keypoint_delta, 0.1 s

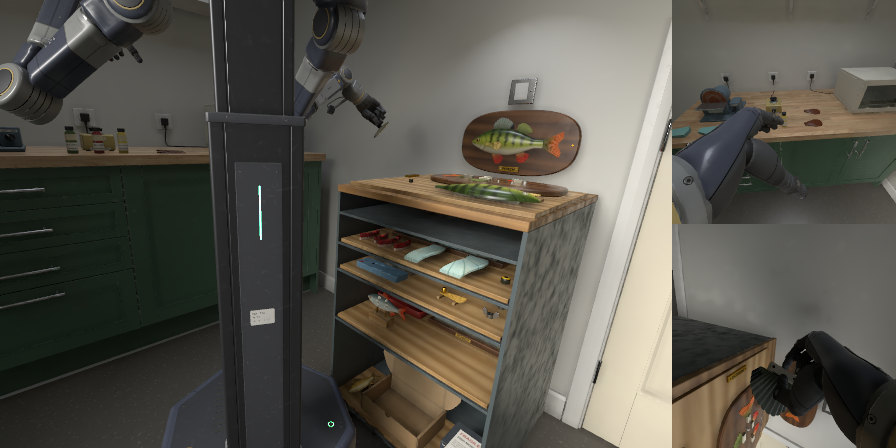R 175 -34 1276, 69 67 -27, 27 10 96, 3, tips 18 33 106, 18 58 109, 7 45 63, -10 42 56, -22 42 51. L -602 -198 1021, 23 76 61, 80 20 -56, 96, tips 15 12 123, 21 -106 124, 4 -106 125, -13 -107 122, -28 -104 102. Base. Camera 1010, 1 26 97, 100 -4 0

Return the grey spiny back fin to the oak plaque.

R502503503502500503499499494t500506497i501493496m500499500r500500500l500500500 L503500504500500499500500499 B500500500
